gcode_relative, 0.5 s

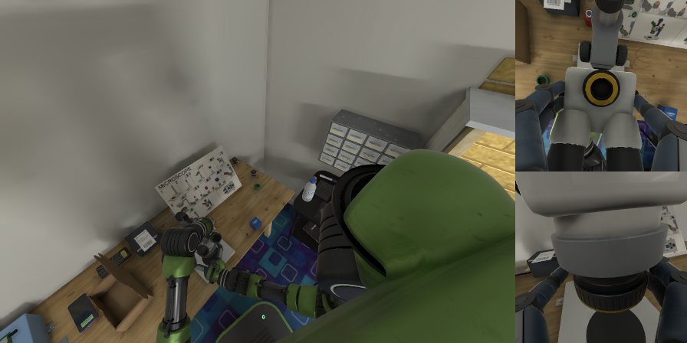R 477 -28 884, 100 0 -1, 0 -100 -1, 89, tips 0 -53 145, 12 54 146, -12 54 146. L 469 -39 1012, 35 10 -93, 26 -96 0, 86, tips 0 50 145, 12 -53 147, -12 -53 147. Base. Camera 96 -48 1707, 55 -40 -73, -59 -81 0

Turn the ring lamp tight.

T1 G91 G1 X-19.2 Y-2.2 Z0.5 A0.0 B0.0 C0.0 S86.9
T1 M100 (index) 0.0 4.1 0.0
T1 M100 (middle) 0.0 2.9 -0.2
T2 G91 G1 X-0.1 Y0.0 Z0.1 A0.0 B0.0 C0.0 S71.2
M100 (base) 0.4 0.2 0.0
